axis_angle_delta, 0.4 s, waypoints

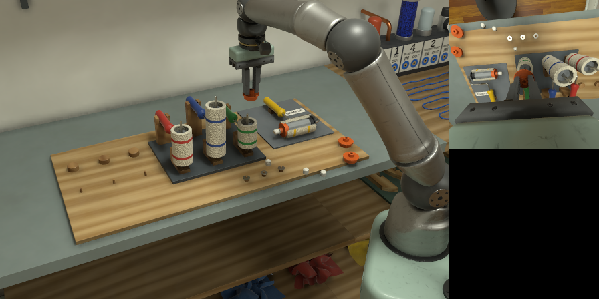R 513 -172 240, 0 0 -100, 71 71 0, 17. Base. Camera 144 995 825, 30 -79 -54, -94 -35 -1

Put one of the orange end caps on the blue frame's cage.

position: 7.2 5.7 3.7; rotation: 0.27 -0.95 -0.13 0.4; gripper: 1.0
base: 0.0 0.0 0.0
